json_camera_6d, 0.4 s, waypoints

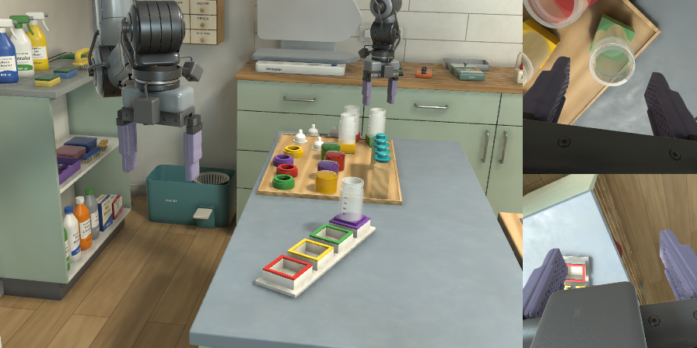R -152 -11 957, -2 94 35, -95 -13 29, 94. L 359 -227 1940, -2 94 35, 94 -10 32, 74. Base. Camera 605, 2 -94 -35
{"right": {"position": [-0.152, -0.011, 0.957], "rotation": [-0.319, 0.324, -0.891, -0.948, -0.131, 0.291], "gripper": 0.094}, "left": {"position": [0.359, -0.227, 1.940], "rotation": [-0.337, -0.333, 0.881, 0.941, -0.097, 0.323], "gripper": 0.074}, "base": [0.000, 0.000, 0.000]}

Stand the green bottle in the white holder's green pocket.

{"right": {"position": [-0.152, -0.011, 0.957], "rotation": [-0.319, 0.324, -0.891, -0.948, -0.131, 0.291], "gripper": 0.094}, "left": {"position": [0.359, -0.159, 1.967], "rotation": [-0.337, -0.334, 0.880, 0.941, -0.099, 0.323], "gripper": 0.074}, "base": [0.000, 0.000, 0.000]}
